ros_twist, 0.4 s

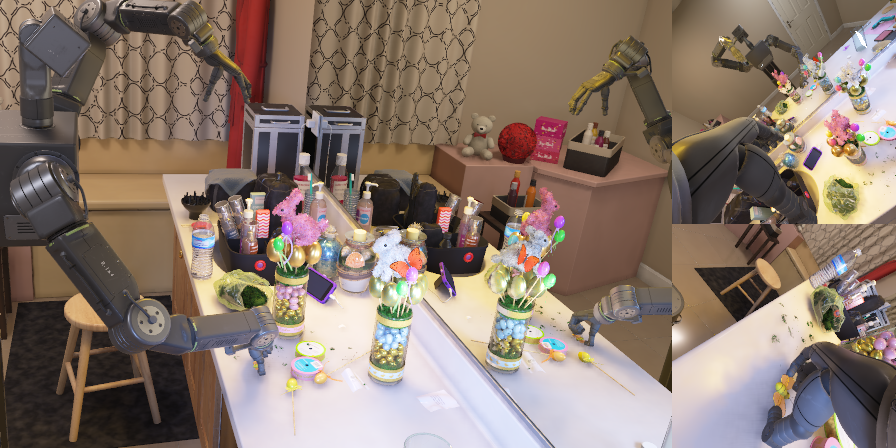R 533 -129 0, 24 0 -97, 0 100 -1, 26, tips 14 12 91, 13 65 91, 5 36 63, -8 34 55, -18 33 50. L 469 130 599, 0 0 -100, -100 0 0, 81, tips 13 10 103, 18 -89 104, 3 -89 105, -11 -90 102, -24 -88 86. Camera 158 -1580 978, 32 87 -36, 95 -30 10

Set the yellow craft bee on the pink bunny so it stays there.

right_twist: {linear: {x: 0.000, y: 0.000, z: 0.000}, angular: {x: 0.00, y: 0.00, z: 0.00}}
right_gripper: {position: 0.007}
right_thumb: {thumb_x: 0.000, thumb_y: 0.009, thumb_z: -0.001}
right_index: {index_x: 0.000, index_y: -0.004, index_z: -0.002}
right_middle: {middle_x: 0.002, middle_y: 0.000, middle_z: -0.011}
right_ring: {ring_x: 0.001, ring_y: 0.000, ring_z: -0.008}
right_little: {little_x: 0.002, little_y: 0.000, little_z: -0.006}
left_twist: {linear: {x: 0.000, y: 0.000, z: 0.000}, angular: {x: 0.00, y: 0.00, z: 0.00}}
left_gripper: {position: 0.081}
left_thumb: {thumb_x: 0.000, thumb_y: 0.000, thumb_z: 0.000}
left_index: {index_x: 0.000, index_y: 0.000, index_z: 0.000}
left_middle: {middle_x: 0.000, middle_y: 0.000, middle_z: 0.000}
left_ring: {ring_x: 0.000, ring_y: 0.000, ring_z: 0.000}
left_little: {little_x: 0.000, little_y: 0.000, little_z: 0.000}
